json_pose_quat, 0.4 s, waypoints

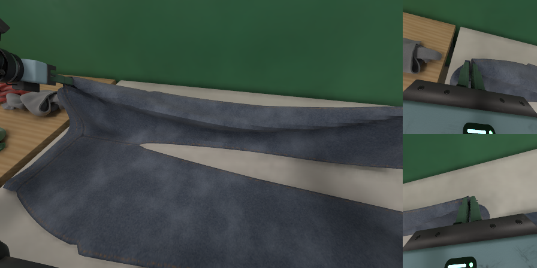R 601 -437 1005, 78 0 -62, 0 -100 -1, 5. L 597 487 993, 78 0 -63, -1 -100 -1, 7. Base. Head 10 45. Camera 223 14 1223, 69 12 -71, 17 -98 0
{"right": {"position": [0.601, -0.437, 1.005], "rotation": [0.002, -0.901, 0.002, -0.434], "gripper": 0.005}, "left": {"position": [0.597, 0.487, 0.993], "rotation": [0.003, -0.902, 0.009, -0.433], "gripper": 0.007}, "base": [0.000, 0.000, 0.000], "head": [0.174, 0.787]}

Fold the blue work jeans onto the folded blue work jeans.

{"right": {"position": [0.571, -0.442, 1.028], "rotation": [0.001, -0.869, 0.001, -0.495], "gripper": 0.007}, "left": {"position": [0.572, 0.492, 1.009], "rotation": [0.003, -0.869, 0.009, -0.495]}, "head": [0.173, 0.788]}
